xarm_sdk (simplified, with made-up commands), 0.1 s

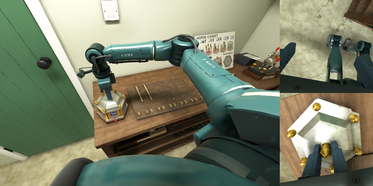R 489 -85 121, -1 -1 -100, 98 -18 0, 19. L 304 263 233, 1 0 -100, 0 -100 0, 110. Base. Head -29 43. Camera 101 -41 479, 63 -36 -69, -49 -87 0
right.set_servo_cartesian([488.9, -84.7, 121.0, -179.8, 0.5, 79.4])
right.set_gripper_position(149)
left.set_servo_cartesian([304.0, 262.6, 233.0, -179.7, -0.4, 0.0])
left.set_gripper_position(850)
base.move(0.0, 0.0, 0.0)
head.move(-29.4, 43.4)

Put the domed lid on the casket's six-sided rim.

right.set_gripper_position(257)
left.set_servo_cartesian([303.9, 262.6, 233.0, -179.7, -0.4, 0.0])
base.move(0.0, 0.1, 0.0)
